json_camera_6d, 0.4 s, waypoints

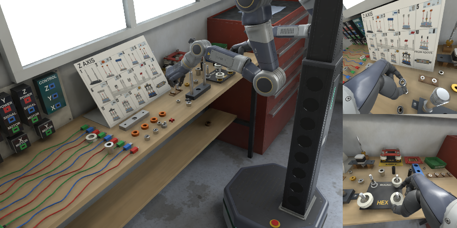R 318 -271 1622, -41 88 22, -50 -43 75, 33, tips 14 14 124, 15 79 126, 6 44 69, -10 42 60, -21 40 55. L 18 -135 1394, 6 62 78, 100 -8 -1, 11, tips 15 -26 124, 16 -60 125, 6 -45 63, -10 -42 56, -22 -42 51. Base. Camera 698, -8 -85 -51
{"right": {"position": [0.318, -0.271, 1.622], "rotation": [-0.758, -0.198, -0.622, -0.504, -0.427, 0.750], "gripper": 0.033, "thumb": [0.014, 0.014, 0.124], "index": [0.015, 0.079, 0.126], "middle": [0.006, 0.044, 0.069], "ring": [-0.010, 0.042, 0.060], "little": [-0.021, 0.040, 0.055]}, "left": {"position": [0.018, -0.135, 1.394], "rotation": [-0.060, -0.778, 0.625, 0.996, -0.084, -0.009], "gripper": 0.011, "thumb": [0.015, -0.026, 0.124], "index": [0.016, -0.060, 0.125], "middle": [0.006, -0.045, 0.063], "ring": [-0.010, -0.042, 0.056], "little": [-0.022, -0.042, 0.051]}, "base": [0.000, 0.000, 0.000]}

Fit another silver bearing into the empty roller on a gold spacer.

{"right": {"position": [0.328, -0.311, 1.648], "rotation": [-0.657, -0.012, -0.753, -0.710, -0.324, 0.625], "gripper": 0.035, "thumb": [0.015, 0.012, 0.124], "index": [0.015, 0.082, 0.126], "middle": [0.006, 0.044, 0.074], "ring": [-0.010, 0.042, 0.063], "little": [-0.021, 0.041, 0.058]}, "left": {"position": [0.113, -0.156, 1.385], "rotation": [-0.062, -0.783, 0.619, 0.996, -0.088, -0.012], "gripper": 0.000, "thumb": [0.016, -0.038, 0.122], "index": [0.018, -0.048, 0.121], "middle": [0.006, -0.045, 0.063], "ring": [-0.010, -0.043, 0.056], "little": [-0.021, -0.041, 0.051]}, "base": [0.000, 0.000, 0.000]}
